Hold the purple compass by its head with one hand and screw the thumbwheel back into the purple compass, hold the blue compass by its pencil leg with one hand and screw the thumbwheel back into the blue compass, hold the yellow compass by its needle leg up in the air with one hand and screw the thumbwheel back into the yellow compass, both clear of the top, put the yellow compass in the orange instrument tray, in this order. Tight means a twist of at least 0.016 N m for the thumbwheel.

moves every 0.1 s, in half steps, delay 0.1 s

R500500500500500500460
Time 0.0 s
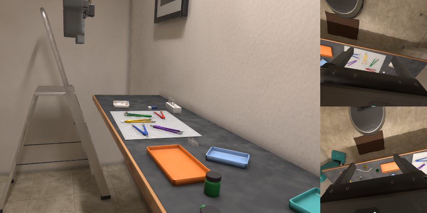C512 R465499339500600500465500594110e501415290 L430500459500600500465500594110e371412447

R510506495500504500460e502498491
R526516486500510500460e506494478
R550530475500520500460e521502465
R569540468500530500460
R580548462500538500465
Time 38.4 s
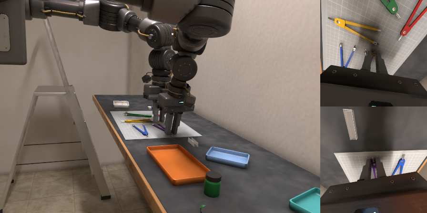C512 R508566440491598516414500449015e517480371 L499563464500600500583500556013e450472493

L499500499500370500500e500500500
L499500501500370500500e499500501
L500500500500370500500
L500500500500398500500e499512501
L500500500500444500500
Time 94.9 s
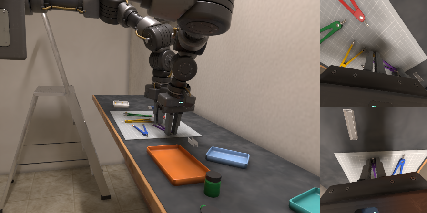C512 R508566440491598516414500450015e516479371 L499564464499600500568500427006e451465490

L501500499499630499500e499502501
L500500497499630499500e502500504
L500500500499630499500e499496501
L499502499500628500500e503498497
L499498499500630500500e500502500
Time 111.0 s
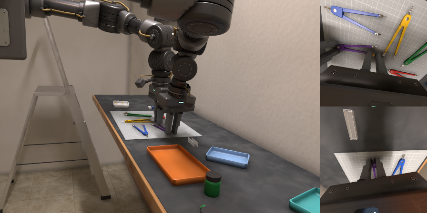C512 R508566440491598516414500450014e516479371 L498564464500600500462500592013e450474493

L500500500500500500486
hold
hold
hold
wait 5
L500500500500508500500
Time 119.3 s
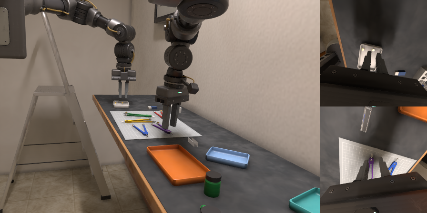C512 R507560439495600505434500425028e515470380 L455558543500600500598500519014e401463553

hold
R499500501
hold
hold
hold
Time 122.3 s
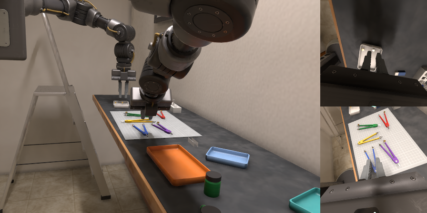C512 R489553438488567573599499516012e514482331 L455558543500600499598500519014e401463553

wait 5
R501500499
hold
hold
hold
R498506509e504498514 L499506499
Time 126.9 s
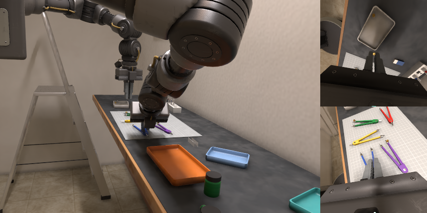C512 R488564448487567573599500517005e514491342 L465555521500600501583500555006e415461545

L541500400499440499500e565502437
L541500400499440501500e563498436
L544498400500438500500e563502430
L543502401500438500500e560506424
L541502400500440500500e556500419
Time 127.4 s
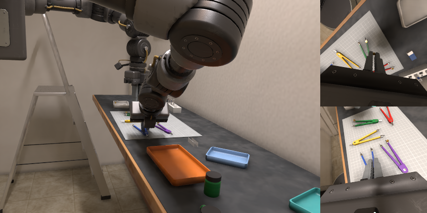C512 R488564448487567573598500517005e514491342 L476555496499600500545500589006e432461529

L543500399499442499500e553500411
L544500400499446499500
L544500400500450500500
L539500409500458500500
L531504420501466499500
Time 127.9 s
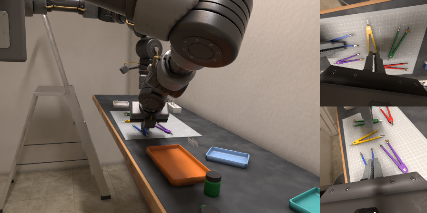C512 R487564448487567573598500517005e514491342 L487555471499600500498500600006e445463508

L523512448500478497500
L513522474500488500500
L504520493
hold
L499502501
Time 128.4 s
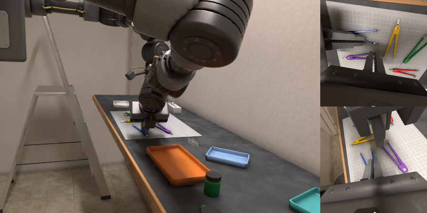C512 R488564448487567573598500517005e514491342 L492558459499600500480500598006e449468495

hold
hold
L494504497
L487506496
L480508495
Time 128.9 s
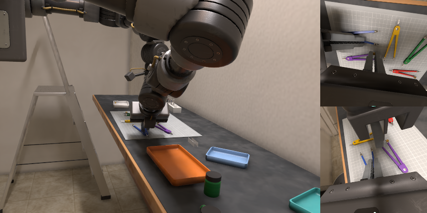C512 R488564448487567573598500517005e514491342 L491559459499600500480500598006e449468496

L477510496
L480514495e495506509
L486516498e499506504
L494516500e500508500
L499514499e497510500
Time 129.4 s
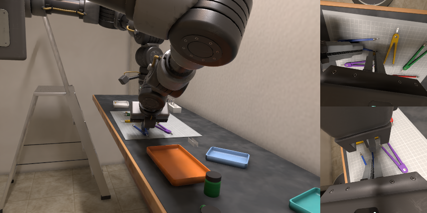C512 R488564448487567573598500517005e514491342 L487563458499600500480500598006e449470498

Le499502499
L500504500
hold
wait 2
L500502500500508497500
L500502497499548499500
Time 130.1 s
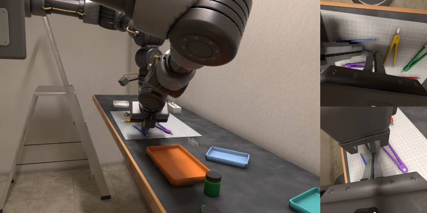C512 R488564448487567573599500517005e514491342 L487563458500600500481500598006e449470498

L500502497500594500500
L498502496501622501500e506468481
L498502496501630499500
L497502497500630500500
L497502497500628500500e505462480
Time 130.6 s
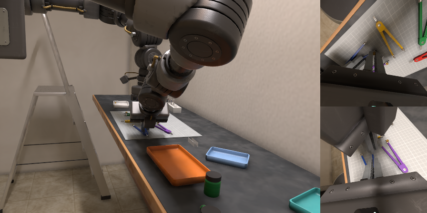C512 R488564448487567573599500517005e514491342 L487563457500600500563500578006e449465496

L496502499500628500500e503466481
L496502499500630500500e501482493
L494502500500630500500e500498497
L496502502500630500500e499502504
L497502503500630500500
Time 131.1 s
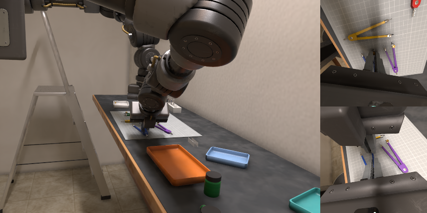C512 R487564448487567573599500517005e514491342 L486563456500600500598500478006e450459493

L496502504500630500500e499498504
L499502504501630499500e499500507
L497502506500630500500e499500507
L499502504500630500500e500500500
L499502504500622500500e499500504
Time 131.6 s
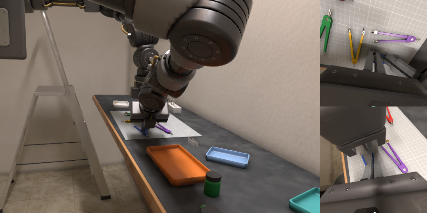C512 R488564448487567573599500517005e514491342 L485563457500600500522500402006e450458494

L500502503500578500500
L500502500500532500500
L500502500
hold
hold
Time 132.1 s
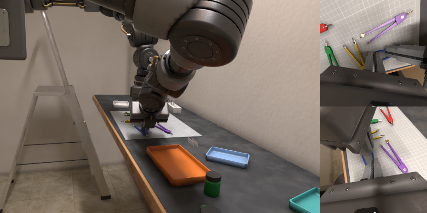C512 R488564448487567573599500517005e514491342 L485563458500600500475500403006e450458494

L500498500
L500496500
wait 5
L500500500
L500504500
hold
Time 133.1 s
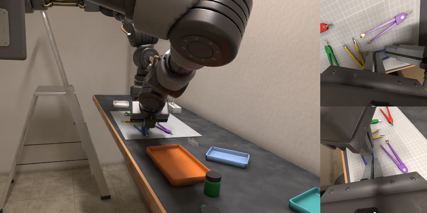C512 R488564448487567573599500517005e514491342 L485563458500600500476500403006e450458494

hold
hold
L500502500500500500510
L500502500500500500507
hold
hold
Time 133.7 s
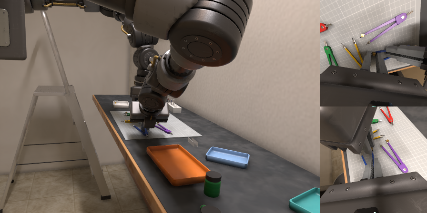C512 R487564448487567573598500517005e514491342 L485564458500600500476500403013e450458494

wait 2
L500498497500450500500
L501498496500400500500
L503500497500374500500
L503500500500372500500
L503500500500370500500
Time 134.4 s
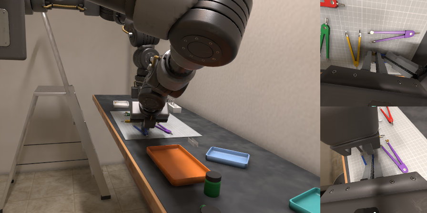C512 R487564448487567573598500517005e514491342 L485563457500600500529500404013e449463496

L503500500500370500500
L503500500500370500500e496528507
L503500500500370500500e500508500
L501500501500372500500e503494497
L500500500500372500500e499502501
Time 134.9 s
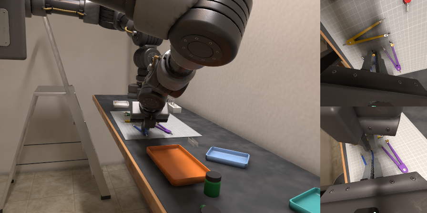C512 R488564448487567573598500517005e514491342 L486563457500600500599500485013e448470498

L499498501500372500500e501502501
L499500501500370500500e499498501
L499500501500370500500e499498501
L500500500500370500500e503498497
L500500500500370500500
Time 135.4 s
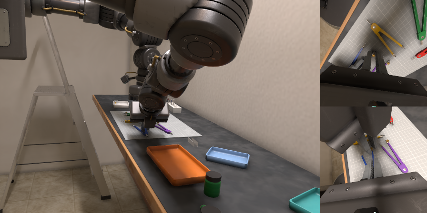C512 R488564448487567573598500517005e514491342 L486563457500600500557500582013e448470498

L500500500500378500500e496514504
L499500501500422500500
L500498500500466500500
L500500500
hold
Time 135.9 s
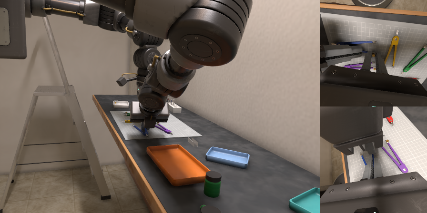C512 R488564448487567573598500517005e514491342 L486563457500600500480500598013e448472499

hold
L500500500500500500486
hold
hold
hold
L499500499500528500500
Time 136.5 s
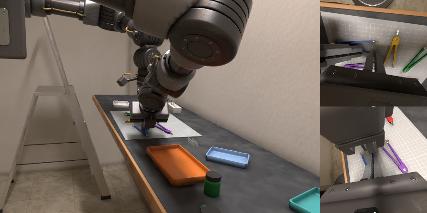C512 R488564448487567573598500517005e514491342 L486563458500600500479500598006e448472499

L499500499500576500500
L500500500500612500500
L500500500500626500500e507466490
L500500500500630500500
L500500500500630500500
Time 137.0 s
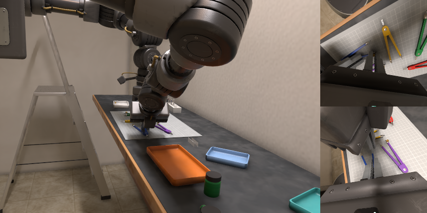C512 R487564448487567573599500517005e514491342 L486563457500600500544500590006e449467498

L501498501500630500500e503466484
L501498501500628500500
L501500501501628499500
L501500501501628499500e501484493
L500498500501630499500e501496493
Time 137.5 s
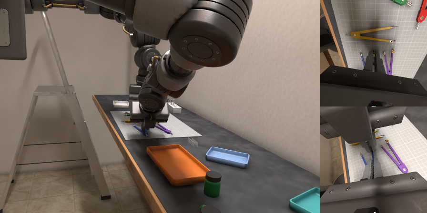C512 R488564448488567573599500517005e514491342 L486563457500600500600500500006e450459494

L501498501500630500500e500502500
L501500501500630500500e500502500
L500500500500628500500e500496500
L501500499501628499500e501498496
L501500499500628500500e500504503
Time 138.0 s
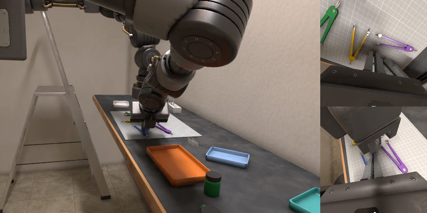C512 R488564448488567573599500517005e514491342 L486563458500600500543500410006e450459493

L501500499500602500500
L500498500500556500500
hold
hold
hold
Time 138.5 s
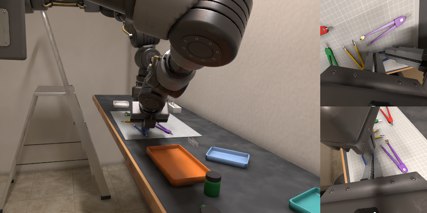C512 R488564448488567573599500517005e514491342 L486563457500600501475501403006e450458493

L500500500499500499510
L500500500499500499507
hold
L500500500
L500500500500472500500
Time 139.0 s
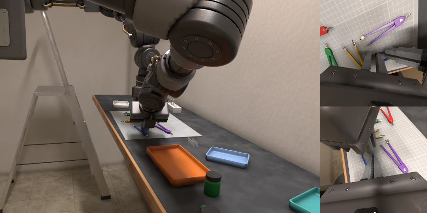C512 R487564448487567573598500517005e514491342 L486563457500600500476500403013e450458493

L500500500500424500500
L499500501500388500500
L499500501500372500500
L499500501500372500500
L500500500500372500500
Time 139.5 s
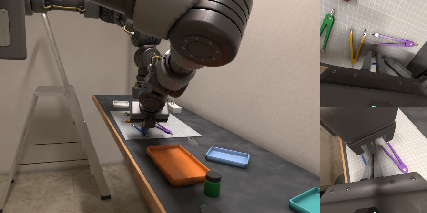C512 R487564448487567573598500517005e514491342 L486563458500600500550500413013e449464496

L500500500500370500500e499530507
L500500500500370500500e496514504
L499500499500370500500e501504499
L499500499500370500500e501502499
L499502499500372500500e499498499
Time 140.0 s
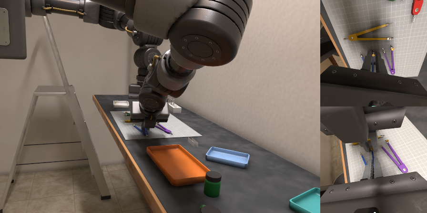C512 R488564448487567573598500517005e514491342 L486563457500600500600500508013e449470498

L500500500500370500500e501500499
L500500500500372500500e501502499
L499500501500372500500e499502501
L501496501499370499500e499500504
L500500500499370499500
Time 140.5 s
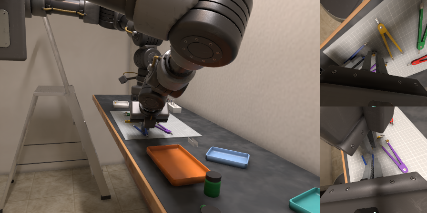C512 R488564448487567573598500517005e514491342 L486563457500600500537500593013e449470498

L497502500500396500500
L499500501500444500500
L500500500
hold
hold
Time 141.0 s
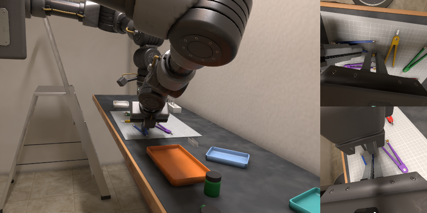C512 R488564448487567573598500517005e514491342 L486563457500600500480500598013e448473499

L500500500500500500486
hold
hold
hold
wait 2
L500500500500528500500
